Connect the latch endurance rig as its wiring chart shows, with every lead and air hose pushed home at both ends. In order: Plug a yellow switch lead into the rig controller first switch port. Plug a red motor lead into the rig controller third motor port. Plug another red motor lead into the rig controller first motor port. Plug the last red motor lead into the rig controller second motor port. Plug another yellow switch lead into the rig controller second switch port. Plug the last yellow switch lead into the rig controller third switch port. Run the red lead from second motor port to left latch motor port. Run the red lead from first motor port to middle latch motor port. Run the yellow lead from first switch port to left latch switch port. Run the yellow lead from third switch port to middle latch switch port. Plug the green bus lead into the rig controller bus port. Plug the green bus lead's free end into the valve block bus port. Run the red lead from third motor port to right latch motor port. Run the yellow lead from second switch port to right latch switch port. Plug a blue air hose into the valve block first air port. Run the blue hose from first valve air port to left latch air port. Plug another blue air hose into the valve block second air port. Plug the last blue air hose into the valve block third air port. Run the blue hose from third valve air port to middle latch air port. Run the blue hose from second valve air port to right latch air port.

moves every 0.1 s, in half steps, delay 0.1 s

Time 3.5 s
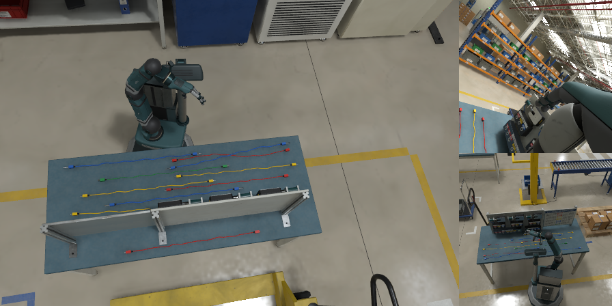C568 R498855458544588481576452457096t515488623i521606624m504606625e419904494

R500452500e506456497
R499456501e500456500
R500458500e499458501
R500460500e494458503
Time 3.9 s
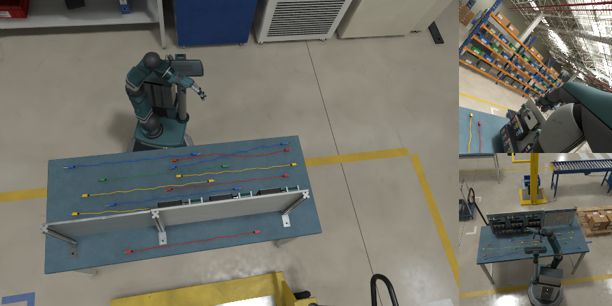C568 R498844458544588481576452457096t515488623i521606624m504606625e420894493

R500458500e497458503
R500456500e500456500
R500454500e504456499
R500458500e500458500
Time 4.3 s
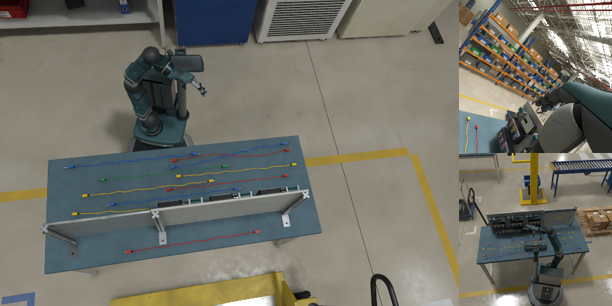C568 R498835458544588481576452457096t515488623i521606624m504606625e420885493

R500460500e497460503
R500456500e500458500
R500458500e499458501
R500460500e496458501
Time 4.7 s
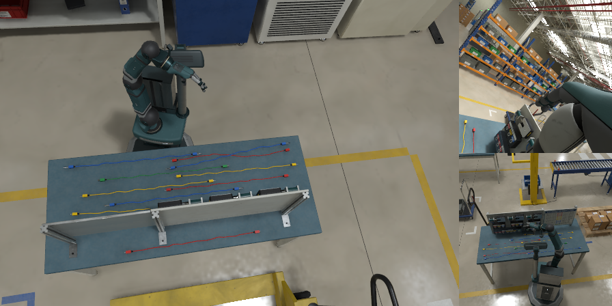C568 R498826458544588481576452457096t515488623i521606624m504606625e420876493

R499458499e499458501
R500454500e504456499
R500458500e499458501
R500458500e499458501
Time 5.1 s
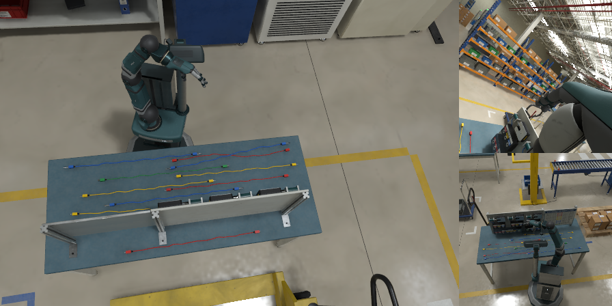C568 R498817458544588481576452457096t515488623i521606624m504606625e420867493

R497458500e499458501
R500458500e499458501
R500458500e500458500
R500458500e500458500
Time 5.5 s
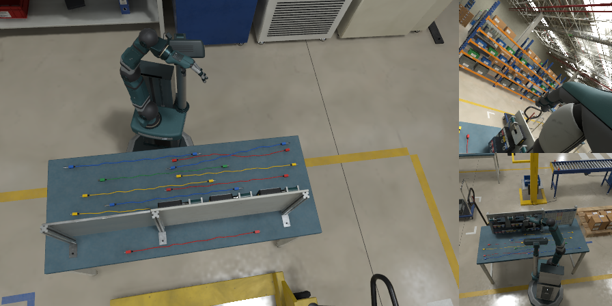C568 R498808458544588481576452457096t515488623i521606624m504606625e420858493

R500456500e501458499
R500456500e500458500
R500458500e500458500
R500460500e496458501
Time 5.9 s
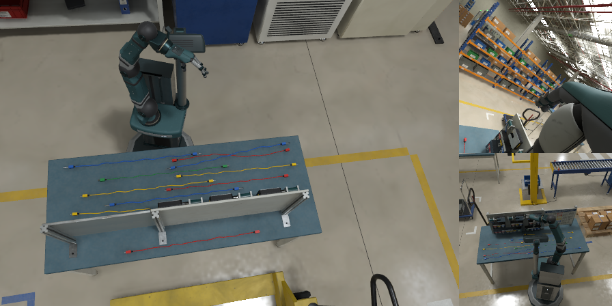C568 R498799458544588481576452457096t515488623i521606624m504606625e420849493

R500464500e490460504
R500470500e481462509
R499478501e487472507
R499486501e494484503
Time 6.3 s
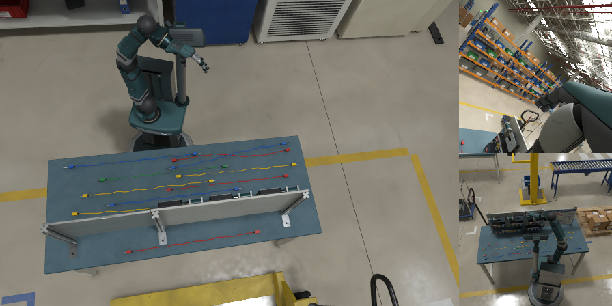C568 R498791458544588481576452457096t515488623i521606624m504606625e418840494

hold
hold
hold
hold
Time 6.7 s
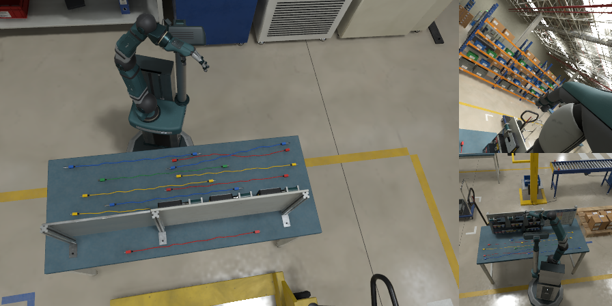C568 R498790458544588481576452457096t515488623i521606624m504606625e417838494

hold
R500498500
R500494500e501494499
R500486500e500488500
R500478500e500478500
R500472500e500470500
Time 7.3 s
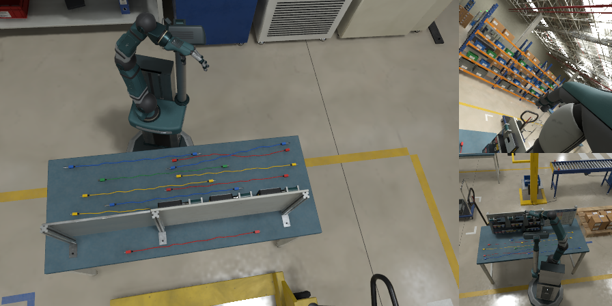C568 R498788458544588481576452457096t515488623i521606624m504606625e418837494

R500464500e500464500
R500456500e504458499
R500448500e512454495
R500448500e513454493
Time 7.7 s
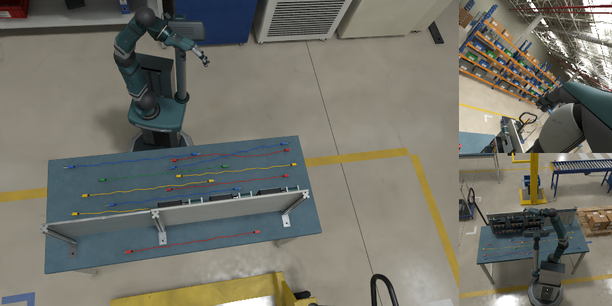C568 R498781458544588481576452457096t515488623i521606624m504606625e418830494

R501452499e509456495
R500456500e501458499
R497458500e499458501
R499458501e500458500
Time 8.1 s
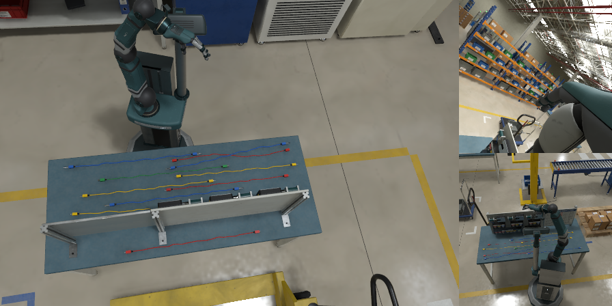C568 R498770458544588481576452457096t515488623i521606624m504606625e420820493

R500460500e499460501
R501458499e501458499
R500458500e499458501
R500456500e500456500
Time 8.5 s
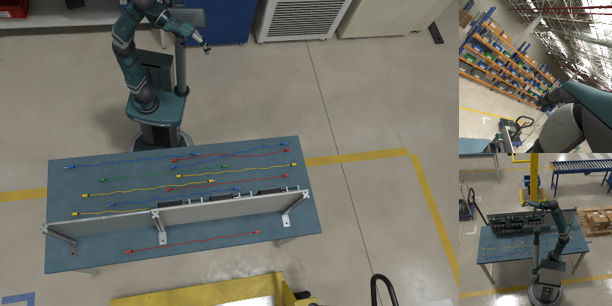C568 R498761458544588481576452457096t515488623i521606624m504606625e420812493

R500458500e499458501
R500460500e497458503
R500458500e500458500
R499456501e500458500
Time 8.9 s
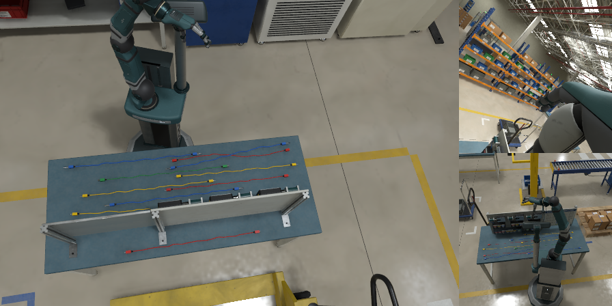C568 R498752458544588481576452457096t515488623i521606624m504606625e420802493

R500456500e501458499
R500458500e499458501
R500456500e500458500
R500456500e501456499
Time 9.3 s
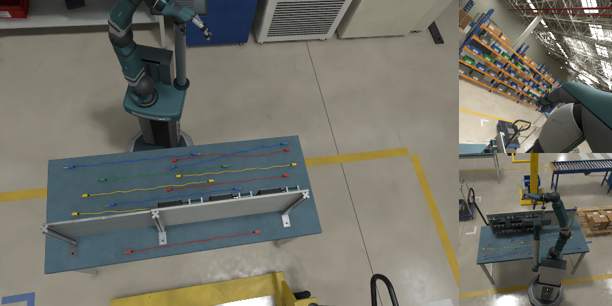C568 R498743458544588481576452457096t515488623i521606624m504606625e420793493

R500458500e497458503
R500458500e499456501
R497456500e500458500
R499458499e499458501
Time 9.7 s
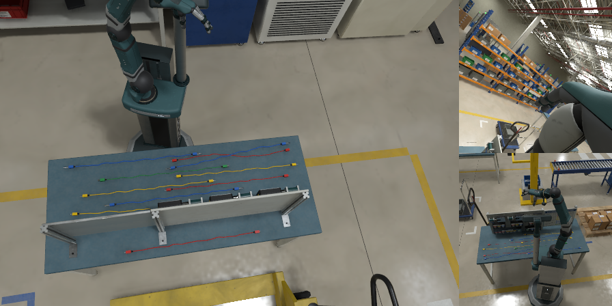C568 R498734458544588481577452457096t515488623i521606624m504606625e420784493

R500460500e497458503
R500458500e500458500
R500456500e501458499
R500458500e500458500
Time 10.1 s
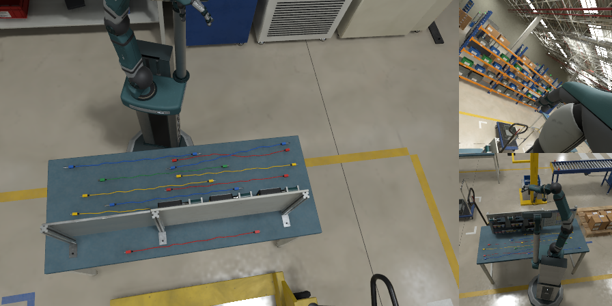C568 R498725458544588481576452457096t515488623i521606624m504606625e420775493

R500460500e499458501
R500464500e491460505
R500470500e481462509
R499480501e487474507
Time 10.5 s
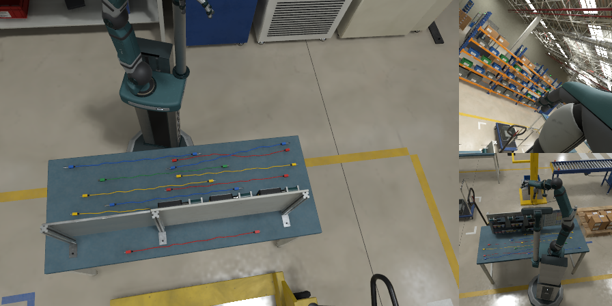C568 R498717458544588481576452457096t515488623i521606624m504606625e419766493

R499488501e496488501
hold
R501498499
hold
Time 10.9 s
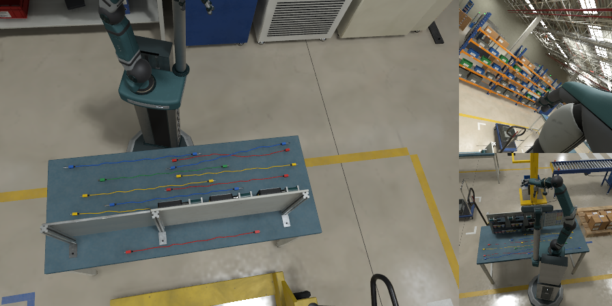C568 R498714458544588481576452457096t515488623i521606624m504606625e418763494

hold
hold
Ri499500500m500495500
Ri497500500m500471496
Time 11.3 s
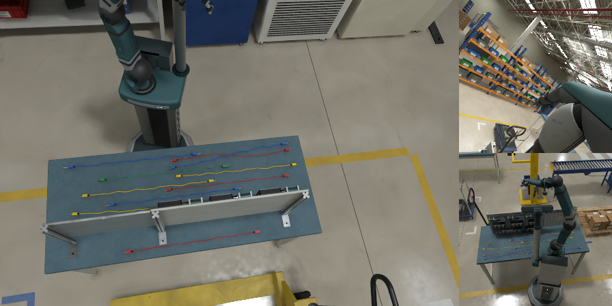C568 R498714458544588481576452457096t515488623i521606624m504606625e418763494

Ri495500500m501447477
Ri495500500m502448460
Rm502469456
hold
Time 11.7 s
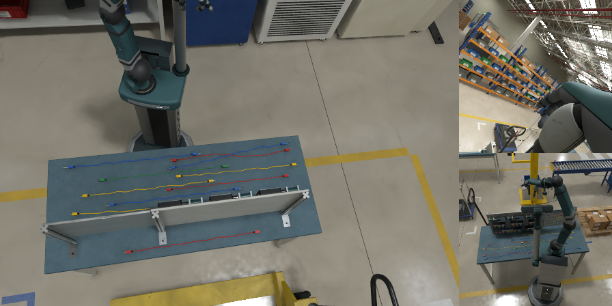C568 R498714458544588481576452457076t515488623i517605624m505554603e418763494

Rm500499489
Rm500500496
hold
Rm500499499
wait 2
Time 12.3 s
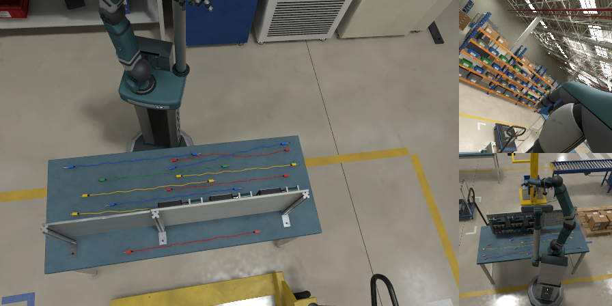C568 R498714458544588481576452457072t515488623i515605624m506543574e418763494

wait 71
R505518471511514500500t500505501i500496501
R512538440521530499500t500505502i500489503m500500499
R514538438521528499500t500503501i500491501m501500500
R506520465510516499500t500506500i500494500m501500500
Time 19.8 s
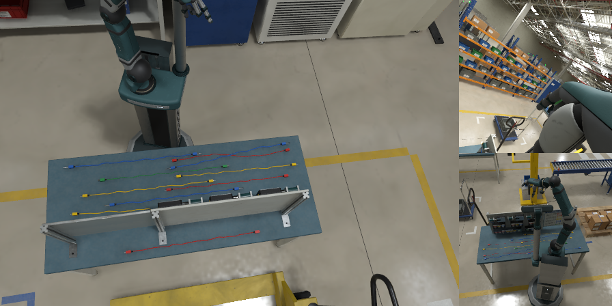C568 R500719451542589484570457443064t515492624i515598626m506543574e418763495

Rm500500501
Rm499500500
R497500500500500500500t500505501i500494501
R501500499t500501500i500500501
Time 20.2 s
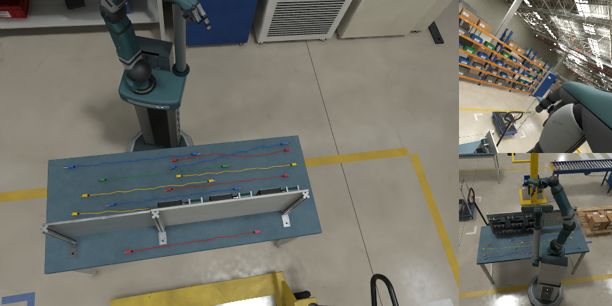C568 R500720448542590485567458439056t515498624i515594625m506543575e419763496

R503504494503502500500t500506500i500494500
R512518475510510499500t500510500i500491500
R523534449518520499500t500511500
R536548426526528498500t500511500i500490500
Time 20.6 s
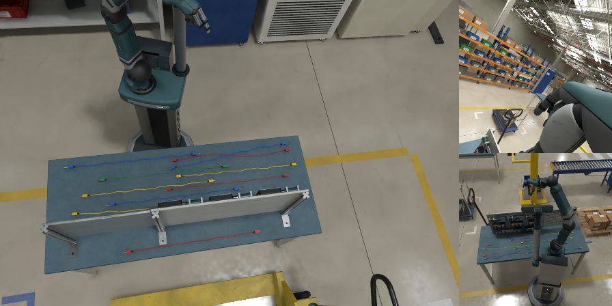C568 R501723445542590487564461433043t515506625i515586626m506543574e419763496

R542558413530532497500t500510500i500490500
R541562408531534496500t500510500i500489500
R532562408531534496500t500509500i500494500
R525562409530536494500t500498499i500497499
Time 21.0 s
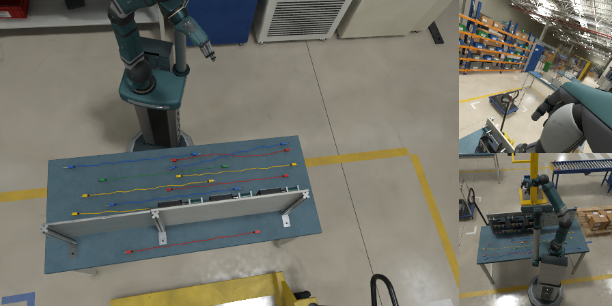C568 R510735428542591498545477414025t515518625i515574626m506543574e426762492

R522566406530536494500t501507498i501487497m500500499
R517566406529536493500t500503500i500497500m501500500
R510568404527538491500t501510498i501491498m500500499
R501568407527540491500t499501501i499504501m500500501
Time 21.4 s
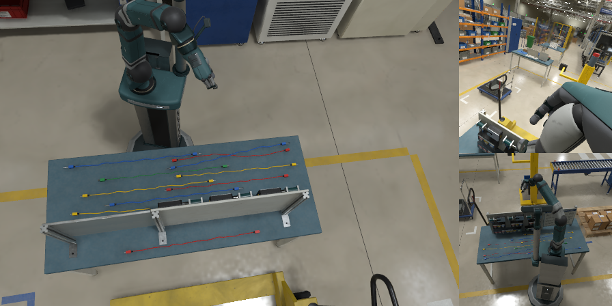C568 R515749409547588506520496402016t516523624i516567625m506543574e434761485

R494568408526540493500
R488570408524540491500
R484570409524540491500
R475570411523542490500
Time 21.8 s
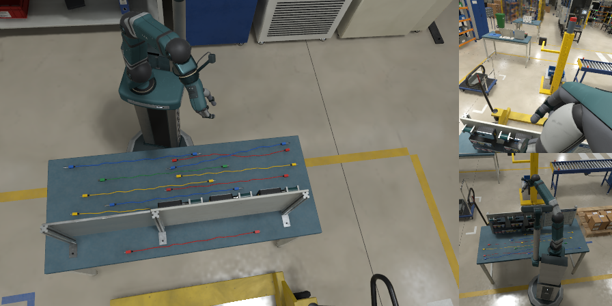C568 R515763390555583509491516402017t515524625i515569625m506543574e439762478

R468570412523542490500
R463572415520544490500
R457570418520544490500
R452570422520544490500
